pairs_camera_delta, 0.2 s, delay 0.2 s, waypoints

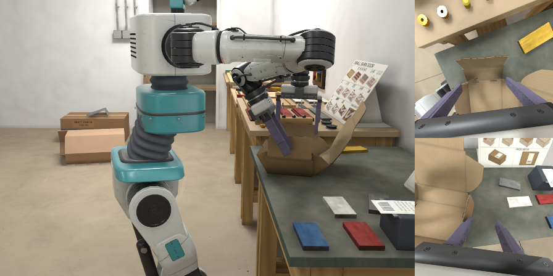R 241 31 1306, 51 86 7, -24 22 -94, 68. L 333 -31 1611, -1 97 23, 98 6 -20, 128. Base. Camera 1225, 0 -97 -23

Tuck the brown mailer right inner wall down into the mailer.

R: position x=+1 y=+1 z=+0 rotation rx=-0.1 ry=-0.2 rz=-0.3 grip=+1 | L: position x=+7 y=+10 z=+7 rotation rx=+0.5 ry=+2.6 rz=+0.1 | base forward=+0 left=+0 turn_left=+0.0
